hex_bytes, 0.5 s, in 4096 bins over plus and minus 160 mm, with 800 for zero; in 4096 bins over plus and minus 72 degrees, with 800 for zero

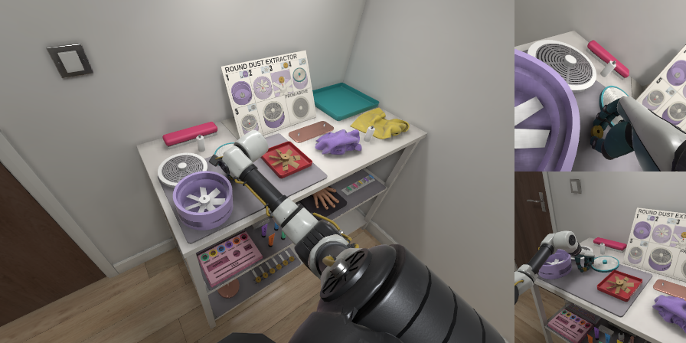R -61 603 602, 0 100 0, -47 0 88, 17, tips 15 31 124, 24 62 125, 6 64 125, -10 40 63, -21 39 56. Base. Head -47 42. Camera 1425, 3 69 72, 100 -4 0

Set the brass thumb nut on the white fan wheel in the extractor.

8018016CE7FE7FE6C7FAE7F87F280580080080080080080080280A7CE7F880E7D2800800800800800
